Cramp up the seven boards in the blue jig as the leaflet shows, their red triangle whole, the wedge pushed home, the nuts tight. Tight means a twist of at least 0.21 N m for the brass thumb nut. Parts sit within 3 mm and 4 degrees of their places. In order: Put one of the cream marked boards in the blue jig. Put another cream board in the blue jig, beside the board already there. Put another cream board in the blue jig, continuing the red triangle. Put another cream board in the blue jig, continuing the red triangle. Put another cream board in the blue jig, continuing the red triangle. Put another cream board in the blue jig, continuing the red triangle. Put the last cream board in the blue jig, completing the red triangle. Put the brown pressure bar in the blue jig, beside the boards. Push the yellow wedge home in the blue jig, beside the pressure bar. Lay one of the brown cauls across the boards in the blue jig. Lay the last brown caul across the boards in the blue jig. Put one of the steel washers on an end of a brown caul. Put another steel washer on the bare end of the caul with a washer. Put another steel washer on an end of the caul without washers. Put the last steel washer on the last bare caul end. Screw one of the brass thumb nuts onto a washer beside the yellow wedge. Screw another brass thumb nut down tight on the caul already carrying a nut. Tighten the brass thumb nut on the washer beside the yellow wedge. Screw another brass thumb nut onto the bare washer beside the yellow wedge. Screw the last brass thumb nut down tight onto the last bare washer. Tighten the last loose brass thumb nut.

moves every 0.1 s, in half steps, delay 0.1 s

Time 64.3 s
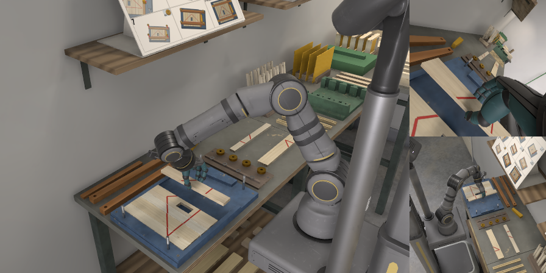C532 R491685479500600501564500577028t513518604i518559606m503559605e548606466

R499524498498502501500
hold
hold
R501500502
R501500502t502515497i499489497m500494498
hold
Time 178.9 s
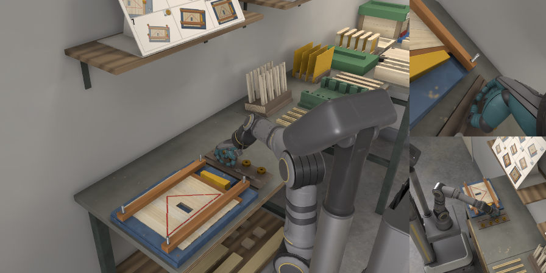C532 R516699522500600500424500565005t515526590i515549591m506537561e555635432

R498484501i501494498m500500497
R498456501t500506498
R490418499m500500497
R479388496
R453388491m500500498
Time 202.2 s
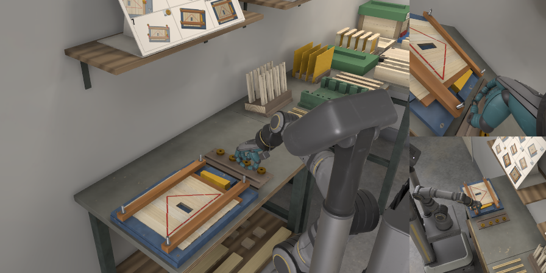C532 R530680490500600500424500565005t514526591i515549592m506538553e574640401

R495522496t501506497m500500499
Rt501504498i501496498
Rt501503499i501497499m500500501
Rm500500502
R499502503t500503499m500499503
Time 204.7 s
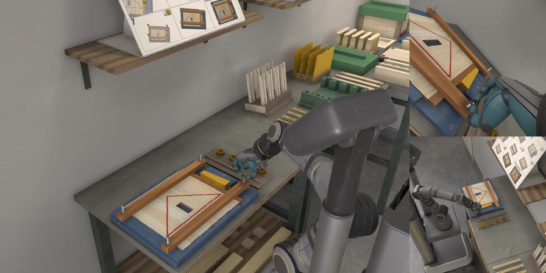C532 R529686489500600500424500565005t515526591i515549592m506538555e573641399

hold
hold
R498506501
R498514501
R498522501
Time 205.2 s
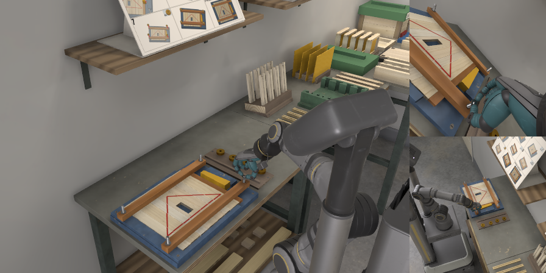C532 R529687489500600500424500565005t515526591i515549592m506537556e573641399

R500524500
R500522500
R499516503
hold
hold
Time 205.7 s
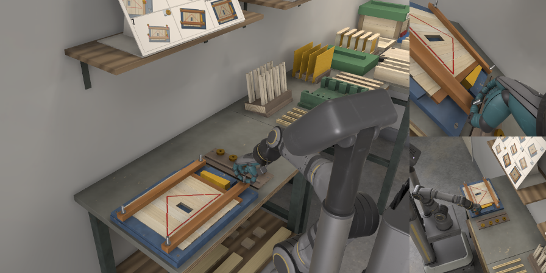C532 R529691489500600500424500565005t514526591i515549592m506537556e573641399

hold
R500500500
hold
hold
Rt500501499i500498499
Rt500499500i500499500
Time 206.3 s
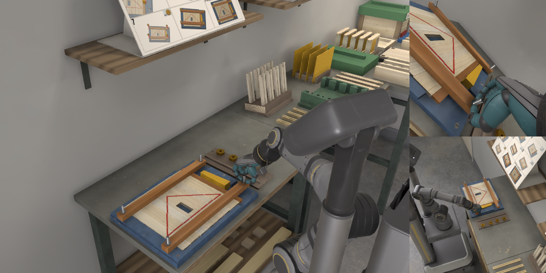C532 R529691489500600500424500565005t514526591i515549592m506537556e573641399

Ri500501500
R499498503t500498500i500502500
R499488503t500497500i500503500
R499476503t500496500i499507500m500499503
R500462500t500498500m500499504
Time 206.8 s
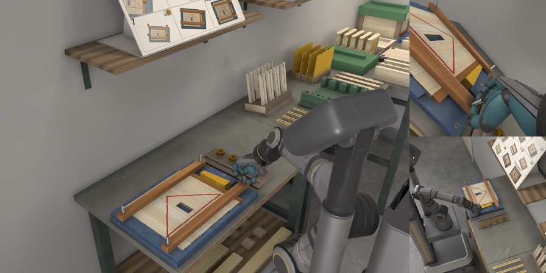C532 R529690489500600500424500565008t514523591i515552592m506537556e573641399

R500452500m500500505
R498442501
R499438503m500500502
R499452503m500500501
hold
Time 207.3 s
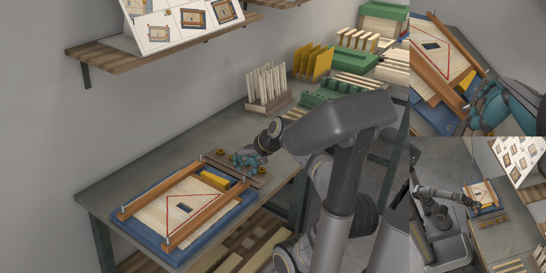C532 R529681489500600500424500565012t514522591i514557592m506537561e573641399

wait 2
Rm500500501
hold
Rt500499501i500501501
Rt501495507i499507508
Rt500483513i498519513
Rt500475512i499525510
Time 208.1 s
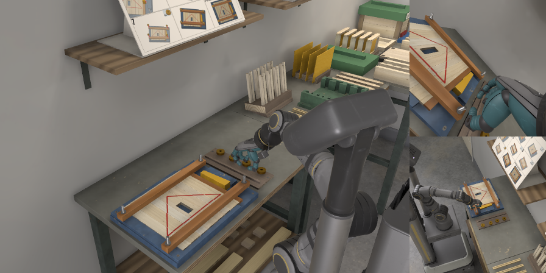C532 R529678489500600500424500565015t514520593i514559595m506537563e572640400

Rt499474505i500521503
Rt498484500i501512499
Rt498492499i500506499
Rt499497499
hold
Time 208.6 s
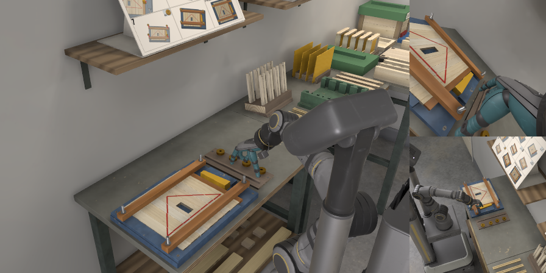C532 R529678489500600500424500565059t513491604i513589604m506537563e572640400

Rt500505501i500498501
R511502519t500512501i500494501
R526504540t500516501i500489501
R547508567t500513500i500488500
R561510587t500512500i500488500
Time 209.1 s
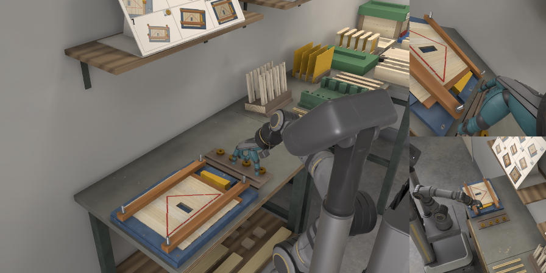C532 R531678491500600500424500565046t513501605i513581605m506537563e572640401

R568516594t500506500i500487500
R568522594t500506500i500494500
R559532579i500495500
R547540563m500500499
R529544541t500499500i500499500m499500500
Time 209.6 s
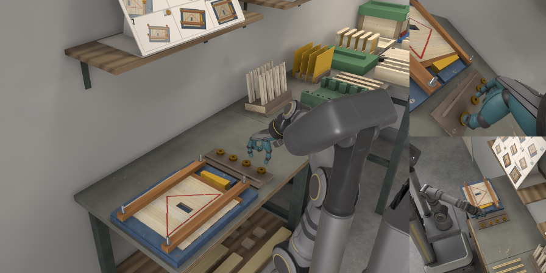C532 R543681508499600499424500565026t513513605i513567605m506537563e567636416

R515538521t500501500i500498500
R505528509t500505499i500494499m500500499
R501516502t500501500i500499500m501500500
R498508501i500501500
Rm500500501
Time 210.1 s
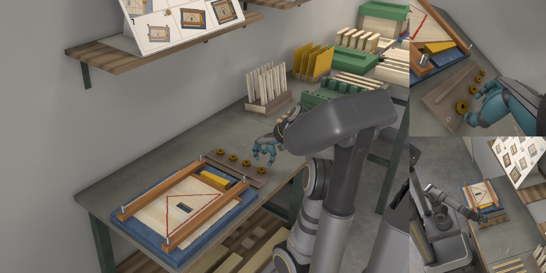C532 R547688513500600500424500565022t513515604i513563605m505537562e565635421

hold
Ri500501500
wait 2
R497506499500492500500
R495510496499484498500
R494516494499476498500
R494518494500474500500
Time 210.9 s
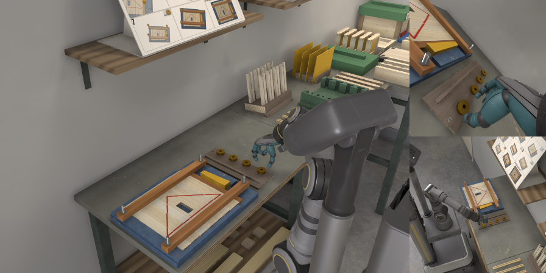C532 R546689513500600500421500562024t513514605i513565605m505537563e565635422

R496522498500474500500
R499526498500476500500
R500530500
R500532500
R500524500
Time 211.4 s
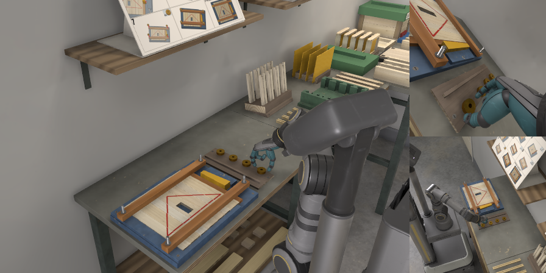C532 R546694512500600500413500549024t513514605i513565605m505537563e563635425

R500514500500498500500
hold
hold
R498500501
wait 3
R498500501
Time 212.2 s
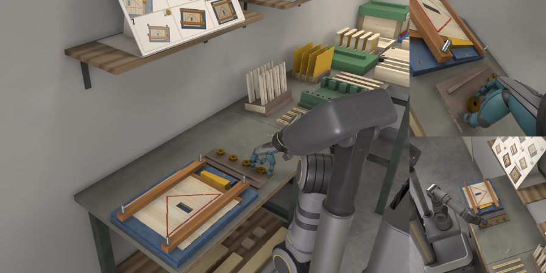C532 R546697512500600500412500548024t513514605i513565605m505537563e563635426

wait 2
Rt500505500i500496500
hold
Rt500505500i500496500
Rt500505500i500496500
Rt500504500i500496500
Rt500504500i500496500
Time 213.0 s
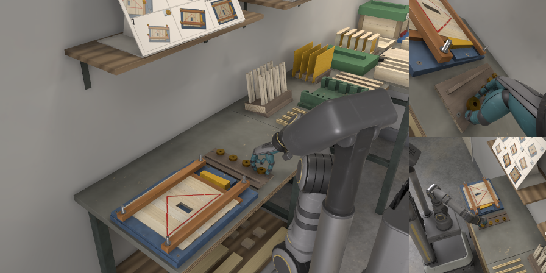C532 R546697512500600500412500548016t513520605i513560605m505537563e563635426

Rt500503499
Rt501511497i501490498m500500498
Rt501518495i502483495m500500497
Rt502519494i503481494
R498484501t501520493i503480493m500500497
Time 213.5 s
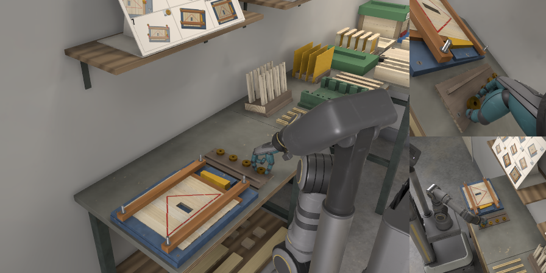C532 R546697512500600500412500548012t513523604i513558605m505537560e563635426

R498456501
R496420498500498500500t502519494m500500497
R492394491500494500500
R480396475500484500500
R466422455500470500500m500500498
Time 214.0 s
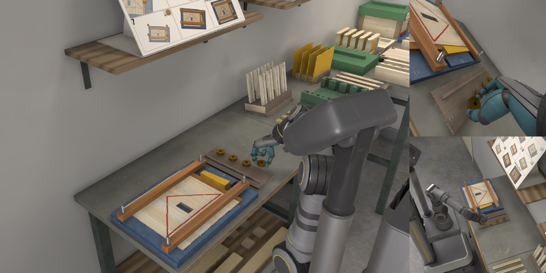C532 R545687511500600500412500547012t513523604i512557605m505537557e564635424

R454456439500458500500
R452482431500452500500
R452494431498450501500t501520494m500500498
R451500434498450501500
R454502439497454499500
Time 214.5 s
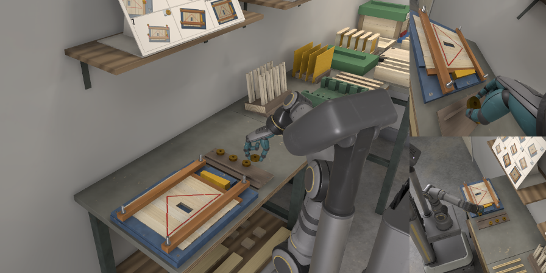C532 R538677500500600501403500523012t513523604i512557605m505537555e567635419

R457504444499460498500
R468510454500470500500
R476514468500478500500
R486516480498486501500
R492512491
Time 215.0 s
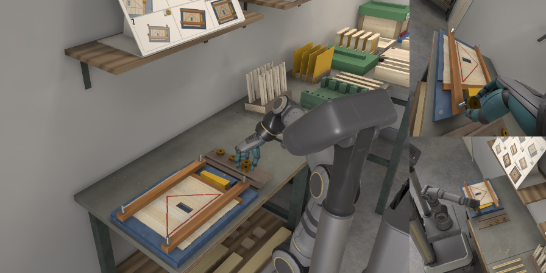C532 R530679489500600501400500496012t513523604i512557605m505537553e569636416

hold
hold
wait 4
R499502503
R501506502
R501508502
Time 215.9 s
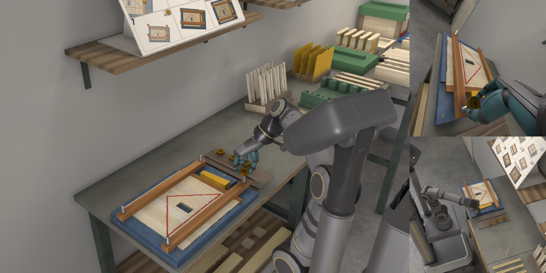C532 R529680488500600500400500493012t513523604i512557605m505537553e569636417

R500508500t500520493m500501499
hold
R500504500
hold
hold
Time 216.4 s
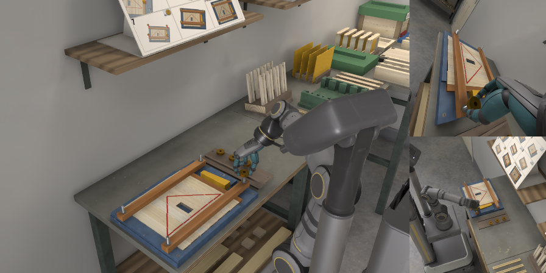C532 R529681488500600500400500493012t512523604i512557605m505538553e570636416

R501502502
hold
R499504503
R499508503
R498512501
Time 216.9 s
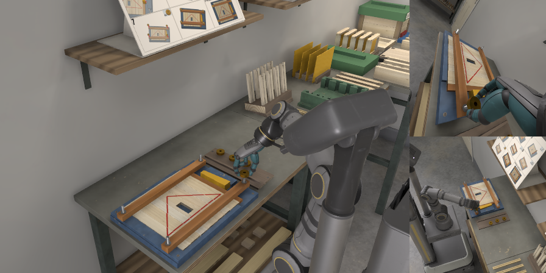C532 R529682488500600500400500494012t512523604i512557605m505538552e570636416

R498514501
R500514500
R500514500
R501514502
R499510503
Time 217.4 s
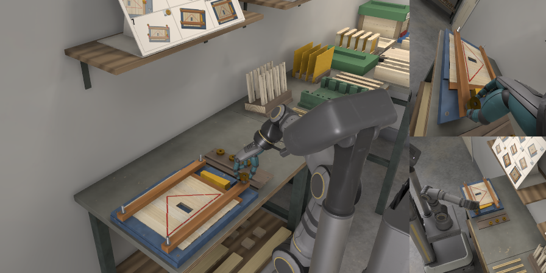C532 R529685488500600500400500493012t512523604i512557605m505538552e570636416

hold
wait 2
R501500502500498500500t501514496i502486496
R501500502500496500500t501504499i501496499
R504500502500498500500t500499500i500501500
R505500504500500500500t500498500i500501500
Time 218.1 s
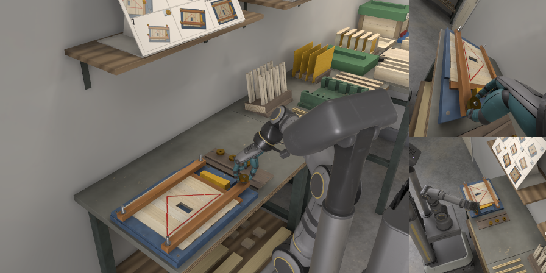C532 R529686488500600500400500493013t512523604i512559605m505538552e569636417

R514498520t499498500i500501500
R526498536500502500500t499497500i500501500
R540498536t500494500i500502500m500499502
R551500523i500501499m500500505
R551500495t501496500m500500505
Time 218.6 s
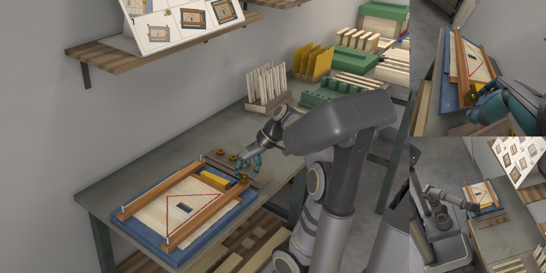C532 R533686493500600500400500493021t512518604i512566605m505537554e567635420

R540500469i501498500m500500505
R520500451m500500504
R496500439i502497500m500499504
R469500453i502501500
R452502475i502504501
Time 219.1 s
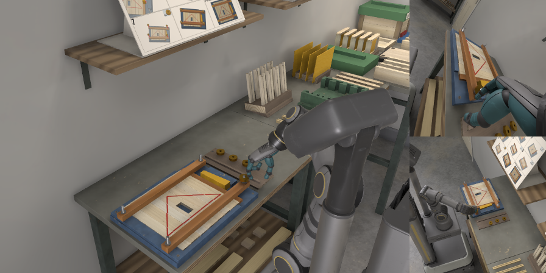C532 R540685487500600500400500494021t513515604i512561605m505537561e571636414

R449502508i501505501
R457500533i499502500
R480500552i499502500
R504500558
R531500547i498498500
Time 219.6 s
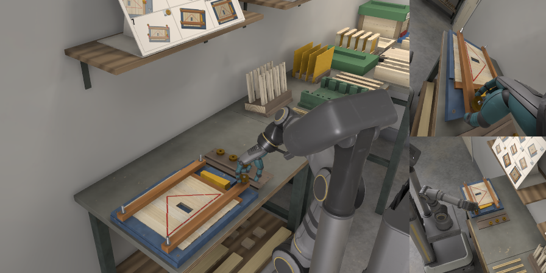C532 R531686488500600500400500493024t513515604i514568605m505536562e568635418

R546500526
R549500496i499494500
R540500469i500495500
R521500450i501494500
R497500441i501495500
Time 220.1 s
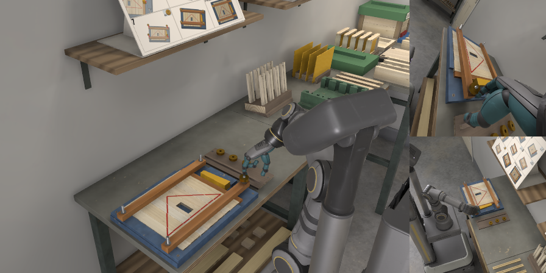C532 R539686491500600500400500494022t513515604i511563605m505536562e570636417

R469502453i501500500
R452502475i501503500
R450502506
R458500535i500505500
R478500553i499506500
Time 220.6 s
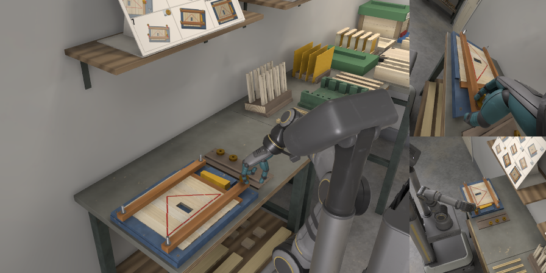C532 R534686484500600500400500493020t513515604i514559605m505536562e572637412

R502500562i498506500
R530500550i498501500
R547500528i498497500
R549500496i499496500
R542500468i500495500
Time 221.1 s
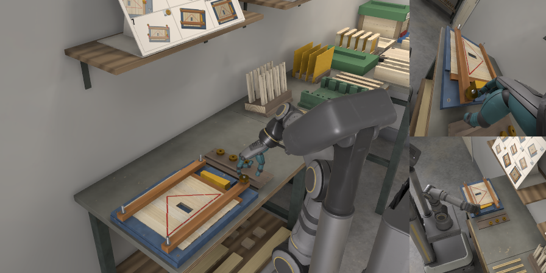C532 R535686493500600500400500493025t513515604i512569605m505536562e567635420

R520500451i501496500e526510450
R496500442i501496500
R469502456i501500501
R452502475
R450502506i501504501
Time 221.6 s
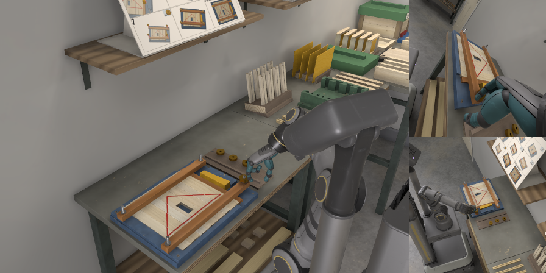C532 R538686485500600500400500494020t513515604i512560605m505536562e571637412

R457500533
R478500553i499506500
R502500562i499505500
R530500550
R547500528i498497499
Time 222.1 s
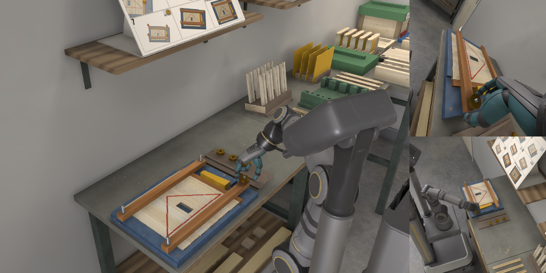C532 R532686490500600500400500493025t513515604i514568606m505536562e568635418

R549500496i498494499
R543500470i499492499
R521500450i501492500
R497500441i502494500
R471502455
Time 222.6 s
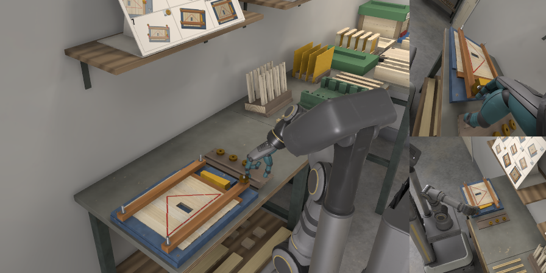C532 R540686490500600500400500494021t513515604i512561605m505536562e569636416

R453502477i501502500
R451500508i500503500
R457500530
R471500534i499505501
hold
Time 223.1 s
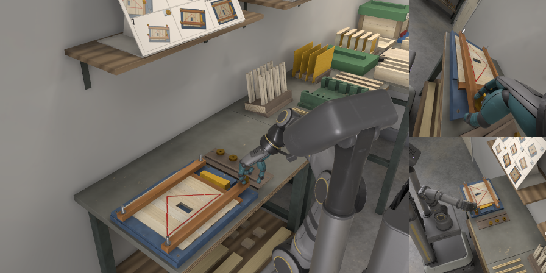C532 R532686486500600500400500493022t513515604i514563605m505536562e569636415

hold
Ri499499500
hold
Ri500498500
hold
Ri500497499
R501500502
hold
Ri501497500
hold
Ri501496500
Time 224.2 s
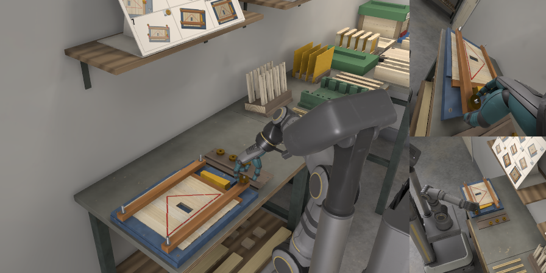C532 R531686488500600500400500493023t513515604i513565605m505536562e569636416

hold
Ri500495500
R506500510
R515500528
R527500537
R543500533i501493499
R550500510
R549500480i501492499
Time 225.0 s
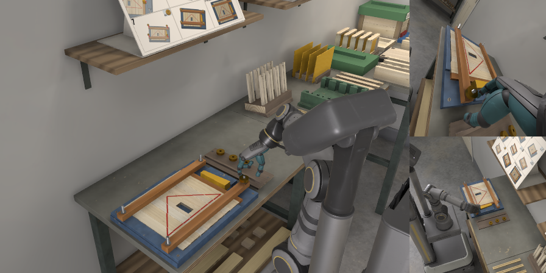C532 R536686493500600500400500493023t513515604i512564605m505536562e566635420

R531500458i501494499
R508500444
R482500450i501501500
R462500467i500504501
R452500494
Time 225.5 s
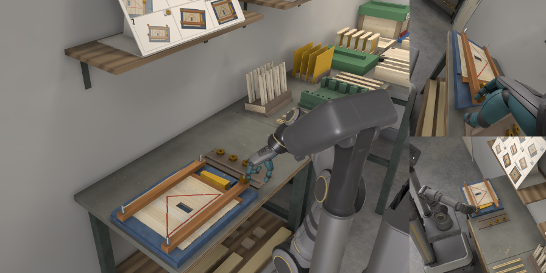C532 R538686485500600500400500493020t513515604i513559605m505536562e571637413

R454500521i499503500
R469500542i499502500
R491500559i499504500
R517500560i498502500
R539500542i498497500
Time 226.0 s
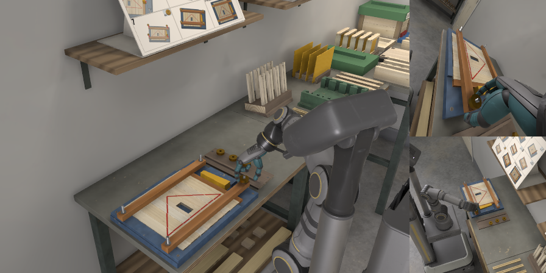C532 R532686491500600500400500493025t513515604i513569605m505536562e567635419

R548500522i499494500
R544500515i500493500
R514500512i501495500
R473500514
R444500496i501500500
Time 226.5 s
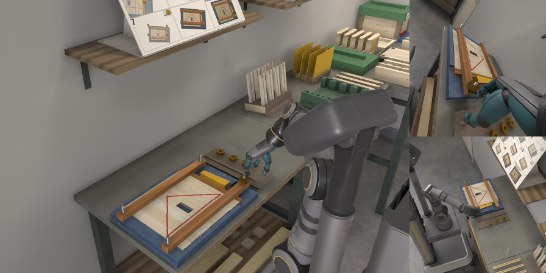C532 R538686494500600500400500493022t513515604i512563605m505536562e566635421

R438500467
R454500451
Ri500501500
hold
R497500495
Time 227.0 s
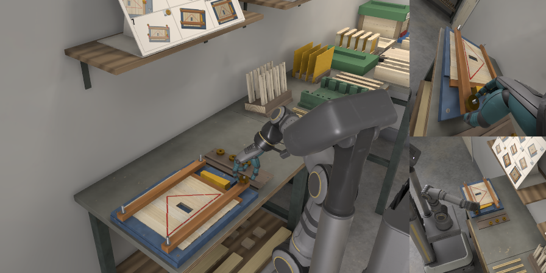C532 R530686489500600500400500493022t513515604i513563605m505536562e568636417

hold
hold
R498484501t500499500i500501500
R499466503
R495446508500498500500
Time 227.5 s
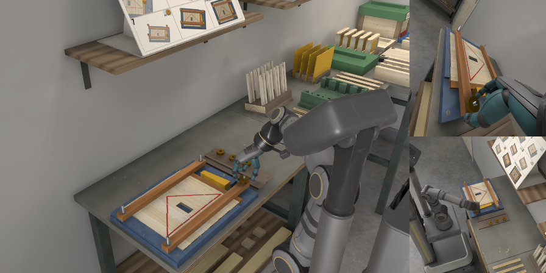C532 R529685488500600500400500493023t513515604i513564605m505536562e569636416

R490434518500494500500
R474440546500490500500
R463452578500484500500
R460472608500480500500
R472488624500478500500
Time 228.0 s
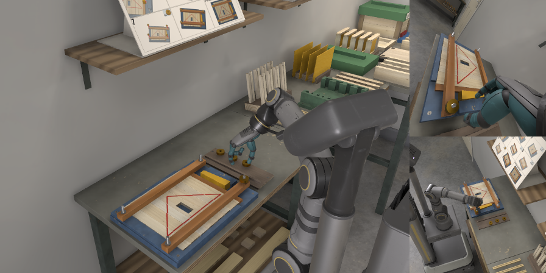C532 R526674496500600500401500487023t512514604i513564605m505536562e564635423

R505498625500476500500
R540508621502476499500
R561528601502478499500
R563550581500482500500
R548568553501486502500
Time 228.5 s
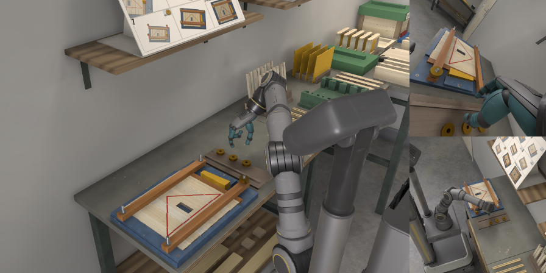C532 R529675518501600500404501472023t512514604i513564605m505536562e548641450

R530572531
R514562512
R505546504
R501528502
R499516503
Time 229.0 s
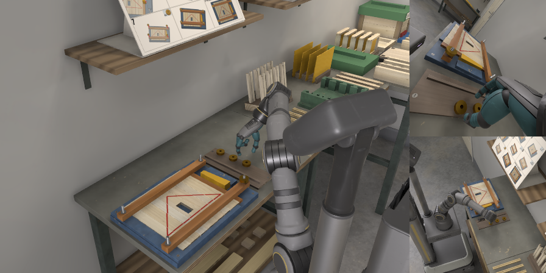C532 R534687524500600500405500467023t512514604i513564605m505536562e548645458

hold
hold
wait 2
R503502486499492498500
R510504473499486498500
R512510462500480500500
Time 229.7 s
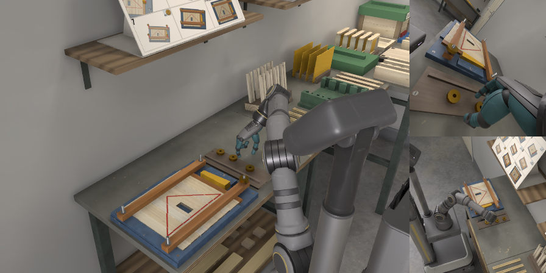C532 R534689524500600500406500467023t512514604i513564605m505536562e548645458

R513516464500478500500
R510526473500478500500
R506534483500482500500
R502536492499488498500
R501532497
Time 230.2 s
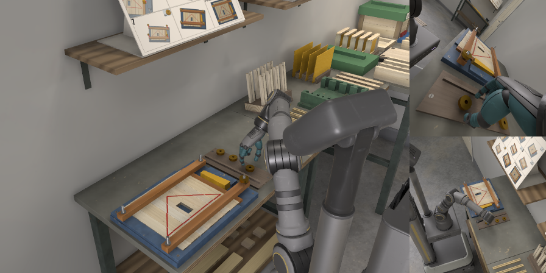C532 R536692518500600500411500454023t512514604i513564605m505536562e548643455

R500522500
hold
hold
hold
hold
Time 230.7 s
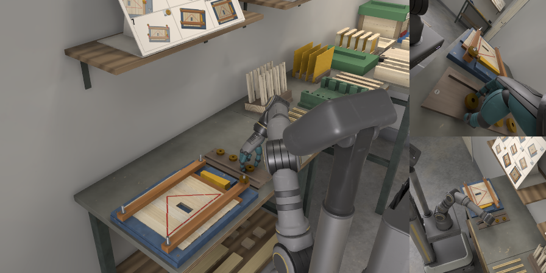C532 R537697517501600500412501452023t512514604i513564605m505536562e548644455

Rt500505500i500495500
hold
Ri500495500
Rt500504500i500494500
Ri500494500
Rt500504500i500494500
